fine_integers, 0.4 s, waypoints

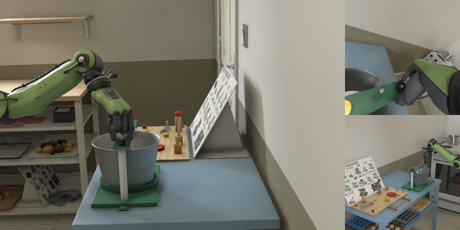R 616 -501 190, 0 -1 -100, 54 -84 0, 28, tips 15 17 125, 15 77 126, 6 43 74, -10 40 66. Base. Camera 520 -1807 571, 17 96 -24, 98 -19 -3
61554,-50056,18999,30105,8801,-28,2840,1501,1697,12475,1535,7733,12577,604,4340,7416,-996,4039,6569,0,0,0

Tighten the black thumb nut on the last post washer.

61559,-50085,19032,30099,8787,-38,1730,1513,2444,12477,1535,6802,12577,593,4351,7456,-997,4046,6493,22,0,6
